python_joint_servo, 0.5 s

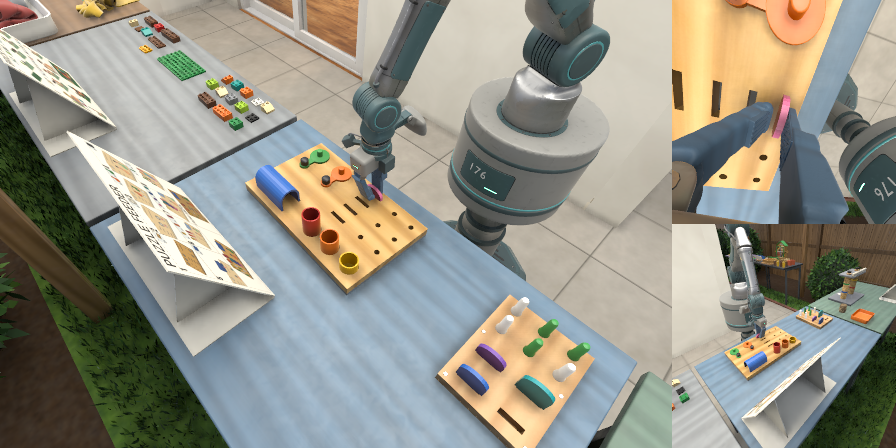R joints 18 37 121 -2 28 -105, 438 -138 48, -10 1 -99, -99 1 10, 16. Torso joints 162. Base. Camera 948 294 729, -42 -47 -78, -76 65 1
arm.servo_j([0.314, 0.646, 2.110, -0.041, 0.486, -1.835])
arm.gripper.move(0.016)
torso.move(0.162)
base.move(0.000, 0.000, 0.000)

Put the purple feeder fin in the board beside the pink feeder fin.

arm.servo_j([0.279, 0.540, 2.121, -0.029, 0.581, -1.812])
